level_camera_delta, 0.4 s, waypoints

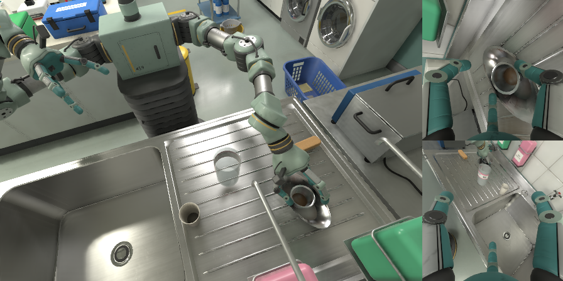R -374 336 411, 72 54 -42, -57 13 -81, 142, tips 0 -82 147, 71 41 147, -71 41 147. L 216 556 191, 46 67 -58, -88 40 -24, 87, tips 0 51 146, 44 -26 146, -45 -26 146. Camera 626, -7 82 57, 100 9 0

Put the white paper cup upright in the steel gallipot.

R500500500 L431424524498505499497t500499500i499500500m502501500
